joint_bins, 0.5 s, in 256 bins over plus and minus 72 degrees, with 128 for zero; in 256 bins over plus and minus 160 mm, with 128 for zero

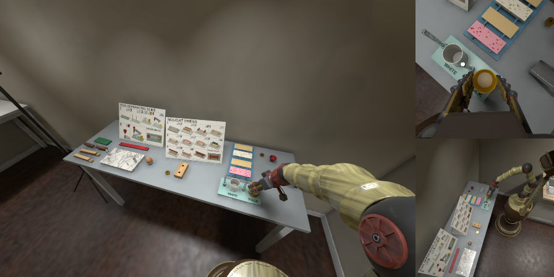R joints 6 -14 41 112 31 28 -69, 498 18 90, 28 21 -94, 61 -79 0, 55. Torso joints 190. Camera 57 208 808, 73 15 -67, 20 -98 0

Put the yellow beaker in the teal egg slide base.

128 128 130 128 130 126 125 100 128
